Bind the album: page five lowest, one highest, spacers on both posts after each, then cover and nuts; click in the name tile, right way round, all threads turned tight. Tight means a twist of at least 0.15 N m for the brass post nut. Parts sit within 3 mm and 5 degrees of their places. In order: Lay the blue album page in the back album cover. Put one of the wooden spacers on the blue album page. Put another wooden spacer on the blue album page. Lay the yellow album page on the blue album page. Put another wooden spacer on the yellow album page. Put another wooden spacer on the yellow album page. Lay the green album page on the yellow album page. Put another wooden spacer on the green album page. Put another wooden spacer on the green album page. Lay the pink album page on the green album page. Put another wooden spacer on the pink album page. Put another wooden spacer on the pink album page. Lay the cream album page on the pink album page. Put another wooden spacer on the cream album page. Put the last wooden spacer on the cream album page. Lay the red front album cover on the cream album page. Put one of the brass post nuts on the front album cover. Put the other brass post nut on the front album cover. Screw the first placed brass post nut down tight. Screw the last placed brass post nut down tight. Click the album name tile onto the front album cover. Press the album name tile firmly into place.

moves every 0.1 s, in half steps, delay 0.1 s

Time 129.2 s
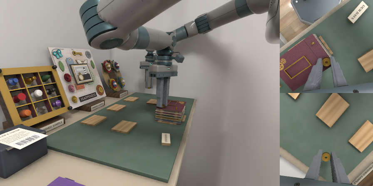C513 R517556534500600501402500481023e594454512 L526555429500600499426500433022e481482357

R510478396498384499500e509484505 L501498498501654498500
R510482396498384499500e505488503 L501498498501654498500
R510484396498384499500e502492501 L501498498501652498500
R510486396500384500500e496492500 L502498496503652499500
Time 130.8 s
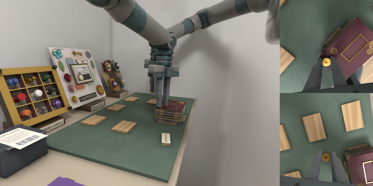C513 R522551480500600500572500431023e592448512 L526555429500600500591500541022e478456367

L502498496500638500512
L502498496500560500500e502486505
L501498498500472500500
L499500497500400500500
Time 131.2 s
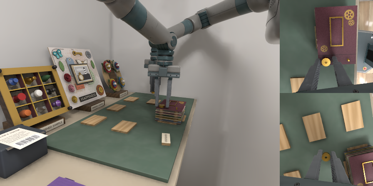C513 R522551479500600500573500431023e592448512 L526555429500600500596500471034e478452368

L499500497500364500500
L500498496500352500500
L501498498500348500500e498530487
L502498496500348500500
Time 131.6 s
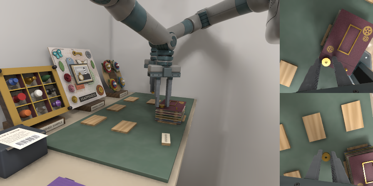C513 R522551479500600500573500431023e592448512 L526555429500600500595500531034e478456367

L501498498500346500500
L500498496500346500500
L499498497500346500500
L500498496500348500500e500536487
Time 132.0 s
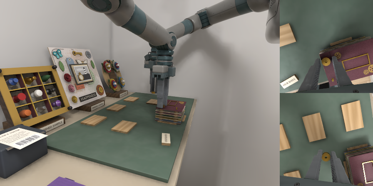C513 R522551479500600500573500431023e592448512 L526555429500600500550500586034e478461365

L502500496499348502500
L501498498499348502500
L502500496499346502500
L499498497502346501500
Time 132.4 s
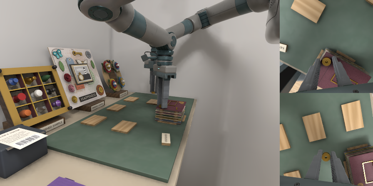C513 R522551479500600500573500431023e592448512 L526555429500600500460501592034e478467363

L500500496500346500500e506542485
L499498497500346500500
L501498498500346500500
L502498496500346500500
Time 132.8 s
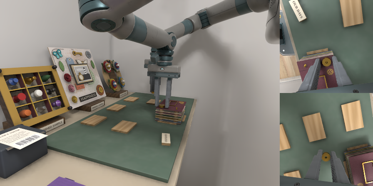C513 R522551479500600500573500431023e592448512 L526555429500600500409500541034e478473360

L501498498500348500500
L502498496500348500500e516548488
L499498497500346500500
L499498497499346502500
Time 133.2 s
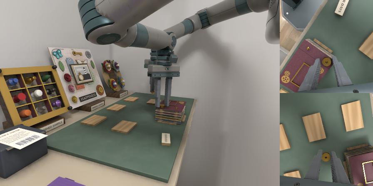C513 R522551479500600500573500431023e592448512 L526555429500600500413500451034e481481357

L500500496499346502500
L502500496500348500500e526554489
L502500496500348500500
L499498497502346501500
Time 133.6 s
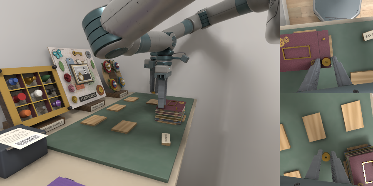C513 R522551479500600500573500431023e592448512 L526555429500600500469500405034e484490355

L499498497500354500500
L501498498499392502500
Le514520499
hold
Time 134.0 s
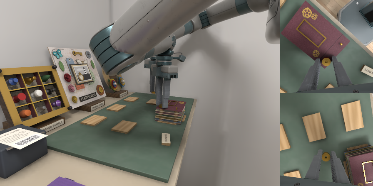C513 R522551479500600500573500431023e592448512 L526555429501600500553499415034e489499353

L499498497502492501500
hold
hold
L502498496
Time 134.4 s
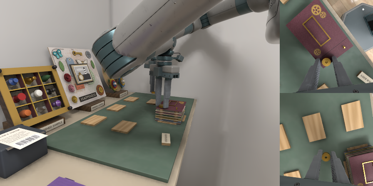C513 R522551480500600500573500431023e592448512 L526555429500600500563500422034e490500353

L502498496500500500500
R501498498
R500498500
hold
hold
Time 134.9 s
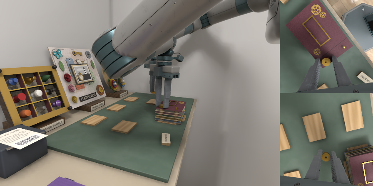C513 R522551480500600500573500431023e592448512 L526555429500600500563500422034e490500353

R499498497
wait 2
L501498498500546500480
L501498498500592500500e474456511
L501498498500630500500
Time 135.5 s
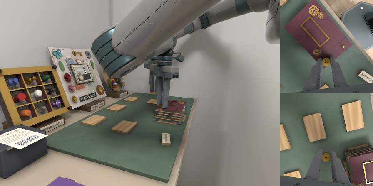C513 R522551480500600500573500431023e592448512 L526555429500600500559500419023e489500353

L501498498500646500500
L501498498500650500500
L501498498500652500500e472440514
L501498498500652500500
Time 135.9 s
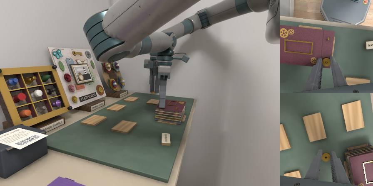C513 R522551480500600500573500431023e592448512 L526555429500600500479500402022e485491355

L501498498500654500500
L501498498500654500500
L501498498500654500500e483446516
L501498498500654500500
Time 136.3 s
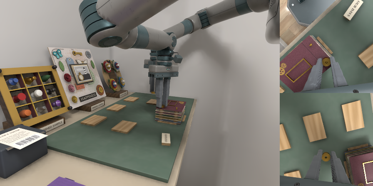C513 R522551480500600500573500431023e592448512 L526555429500600500413500450022e481482358

L502498496500654500500
L502498496501654498500
L504498497501654498500e492452516
L504498497500654500500
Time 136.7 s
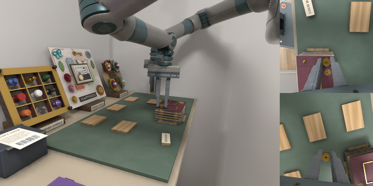C513 R522551480500600500573500431023e592448512 L526555429500600500405500531022e479474360

L504498497500652500500
L504498497500652500500
L504498497500652500500
L504498497500654500500e499460515
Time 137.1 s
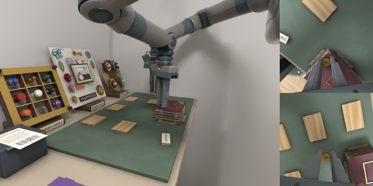C513 R522551480500600500573500431023e592448512 L526556429500600500450500586022e478467362

L504498497500654500500
L504498497500654500500
L504498497500654500500
L504498497500654500500
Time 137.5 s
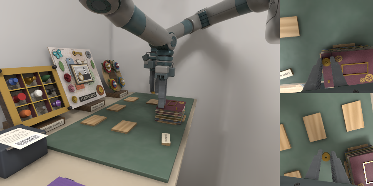C513 R522551480500600500573500431023e592448512 L526556429500600500531500595022e477461365

L504498497500654500500e505470516
L504500497500654500500
L504500497500654500500
L502500496500654500500
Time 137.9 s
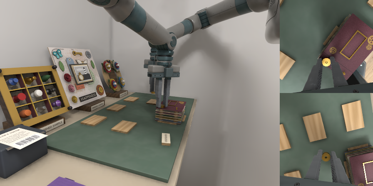C513 R522551480500600500573500431023e592448512 L526556429500600500595500531022e478456367

L502498496500638500512e506474514
L502498496500560500500
L501498498500470500500
L499498497500400500500
